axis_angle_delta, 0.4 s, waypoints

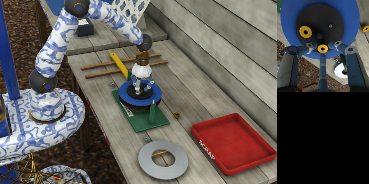R 490 -27 142, 0 0 -100, 33 -94 0, 34, tips 0 -25 147, 22 12 147, -21 12 147. Base. Camera -60 -1129 1063, 35 71 -61, 91 -40 6

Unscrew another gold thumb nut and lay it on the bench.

position: 0.0 0.0 -0.1; rotation: 0.00 0.00 -1.00 55.7; gripper: 3.3; thumb: 0.0 0.0 0.0; index: 0.0 0.1 -0.1; middle: -0.1 0.0 0.0
base: 0.0 0.0 0.0
